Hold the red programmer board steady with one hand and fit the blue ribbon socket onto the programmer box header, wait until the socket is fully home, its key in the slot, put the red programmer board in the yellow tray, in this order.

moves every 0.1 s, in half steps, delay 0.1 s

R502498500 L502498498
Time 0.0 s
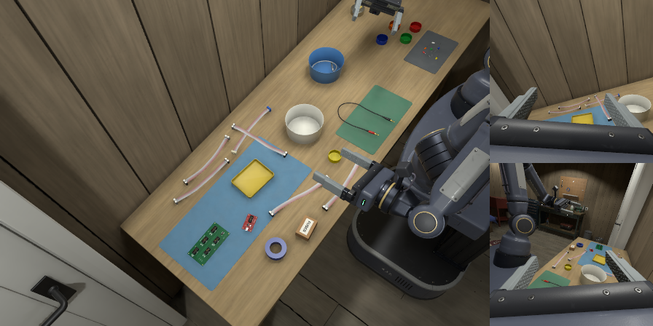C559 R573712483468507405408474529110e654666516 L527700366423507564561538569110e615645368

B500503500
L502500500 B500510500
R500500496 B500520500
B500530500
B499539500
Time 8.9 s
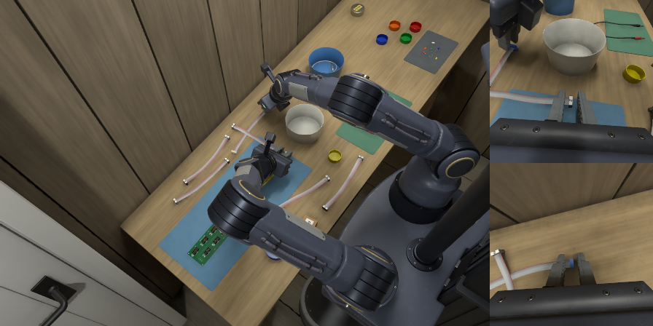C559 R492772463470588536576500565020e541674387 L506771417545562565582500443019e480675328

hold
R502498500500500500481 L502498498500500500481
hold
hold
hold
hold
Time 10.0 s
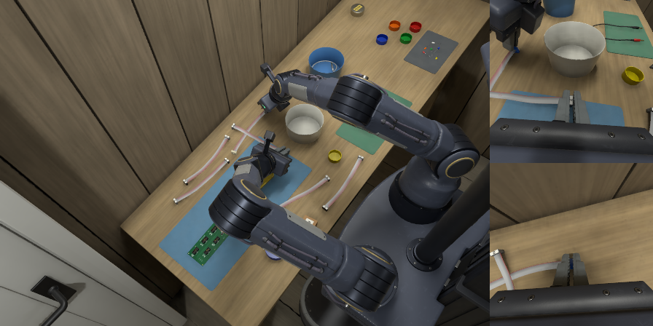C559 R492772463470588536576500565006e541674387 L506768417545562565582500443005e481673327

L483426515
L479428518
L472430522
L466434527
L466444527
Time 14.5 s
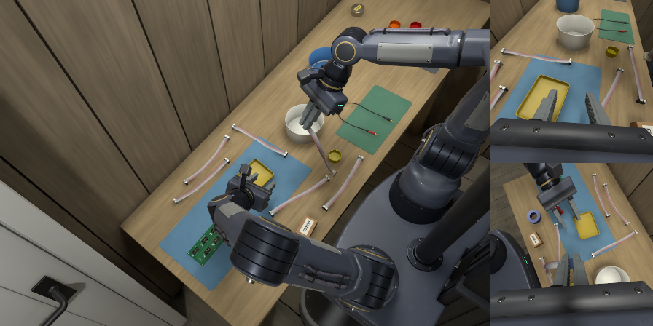C559 R516712397461588475447500585006e610643384 L488756382539563568587500450046e493659301

R479502434498468500500 L456498409498492500500
R477502436498470502500 L456504409498492500500
R477502438500470502500 L461512413498492500500
R475500438500468500500 L466520423
R475502436500468500500 L473524436500498500500
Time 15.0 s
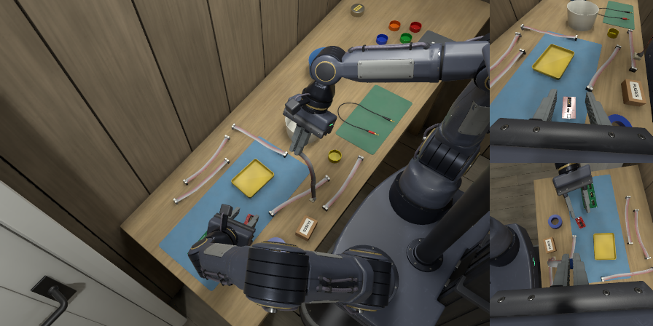C559 R509713379470588464424500565006e600643380 L476757357533563570591500458046e497658292

R473502438498470500500 L480522451
R473502438498472500500 L487516467
R473502444500480502500 L495508484
R474502448500490502500e469510470
R480500457e478510472
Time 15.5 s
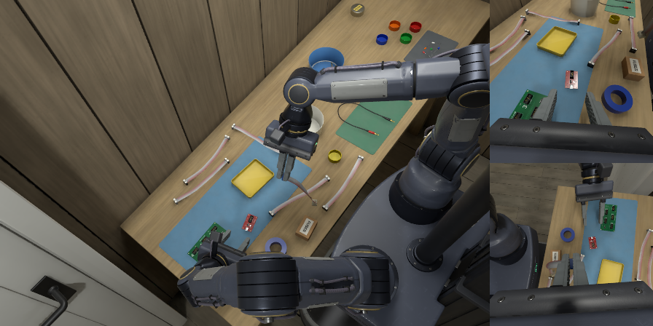C559 R501714362480588458409500542006e588645374 L470763345532563571591500459046e493661290

R488500471
R495498486
R500498496
hold
hold
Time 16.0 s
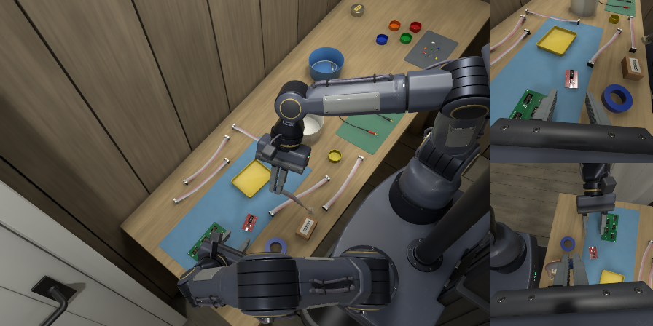C559 R497714355481588457409500541006e584647369 L470763345532563571591500459046e493661290

hold
hold
hold
R504498502
hold
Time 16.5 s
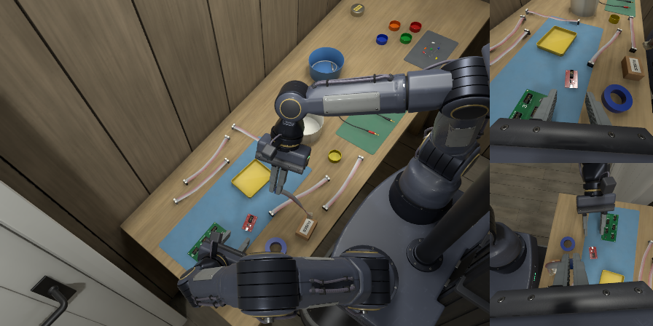C559 R497715355480588457409500541006e584647369 L470763345532563571591500459046e493661290

hold
hold
hold
hold
hold
